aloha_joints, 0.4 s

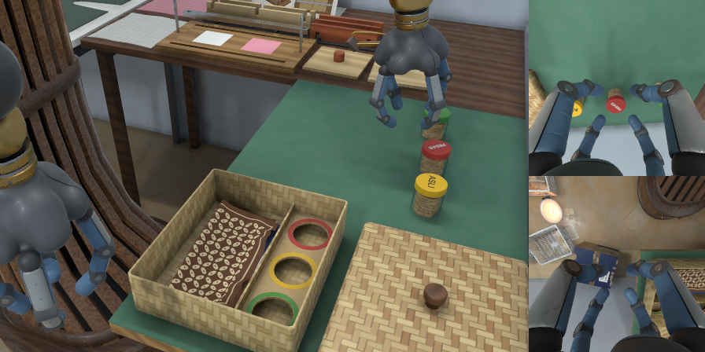R joints 101 73 -108 123 66 -84 -16, 425 -522 167, 0 1 -100, 75 66 0, 50, tips 0 -35 179, 35 0 179, 0 35 179, -35 0 179. L joints 27 78 -104 80 70 -72 11, 788 113 142, 16 6 -99, -66 75 -6, 71, tips 0 45 179, 45 0 179, 0 -46 179, -46 0 179. Torso joints 451. Base. Camera 798 -828 648, -26 76 -60, 95 32 0
[0.471, 1.358, -1.824, 1.399, 1.218, -1.252, 0.192, 0.37, 0.000, 0.045, 0.179, 0.045, 0.000, 0.179, 0.000, -0.046, 0.179, -0.046, 0.000, 0.179, 1.767, 1.278, -1.890, 2.148, 1.152, -1.471, -0.278, 0.26, 0.000, -0.035, 0.179, 0.035, 0.000, 0.179, 0.000, 0.035, 0.179, -0.035, 0.000, 0.179, 0.451, 0.000, 0.000, 0.000]

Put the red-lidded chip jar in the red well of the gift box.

[0.482, 1.363, -1.825, 1.427, 1.212, -1.257, 0.210, 0.37, 0.000, 0.045, 0.179, 0.046, 0.000, 0.179, 0.000, -0.046, 0.179, -0.046, 0.000, 0.179, 1.782, 1.281, -1.893, 2.164, 1.150, -1.470, -0.278, 0.26, 0.000, -0.034, 0.179, 0.035, 0.000, 0.179, 0.000, 0.035, 0.179, -0.035, 0.000, 0.179, 0.451, 0.056, 0.000, 0.000]
